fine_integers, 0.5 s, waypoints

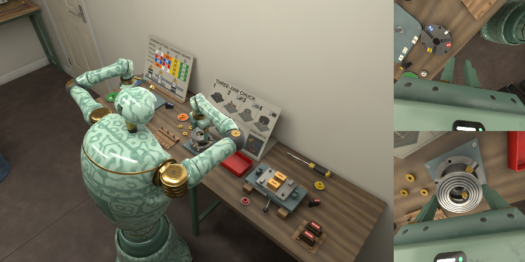R 468 8 103, -1 0 -100, -15 -99 0, 93. L 329 374 214, 0 0 -100, -87 -50 0, 22. Base. Camera -298 -771 1212, 49 51 -71, 70 -72 -3
46825,793,10280,31313,-2295,-145,9332,32925,37434,21372,27148,-15742,57,2172,0,0,0

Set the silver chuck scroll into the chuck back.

46742,1287,9528,31355,-2310,-120,8729,32886,37341,21424,27143,-15748,80,2172,-3,-9,-3
